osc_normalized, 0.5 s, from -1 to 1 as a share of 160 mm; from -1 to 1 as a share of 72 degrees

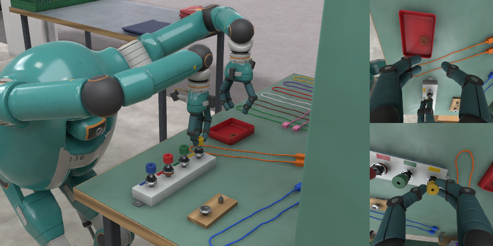R 432 157 94, 0 1 -100, -30 95 1, 16, tips 0 -16 145, 12 16 146, -12 18 146. L 427 349 126, 0 0 -100, 100 2 0, 40, tips 0 29 145, 12 -28 146, -12 -28 146. Base. Camera 1192 -771 704, -60 68 -42, 75 66 0

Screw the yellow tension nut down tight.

[-0.008, 0.003, 0.000, 0.003, 0.002, -0.795, 0.98, 0.000, 0.000, 0.000, 0.000, 0.000, 0.000, 0.000, 0.000, 0.000, 0.000, 0.000, 0.000, 0.000, 0.000, 0.000, 0.37, 0.000, 0.000, 0.000, 0.000, 0.000, 0.000, 0.000, 0.000, 0.000, 0.000, 0.000, 0.000]
